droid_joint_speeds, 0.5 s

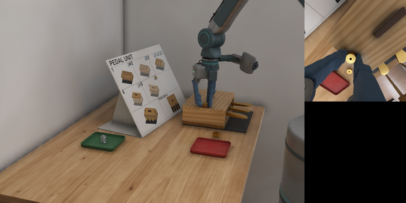R joints -60 41 103 0 36 -152, 305 482 93, 0 0 -100, 53 -84 0, 24. Torso joints 253. Base. Camera -1160 123 561, 89 35 -30, 38 -93 2

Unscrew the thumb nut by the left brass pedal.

[0.01, 0.01, -0.01, 0.01, 0.00, -0.17, 0.60, 0.000, 0.000, 0.000, 0.000]
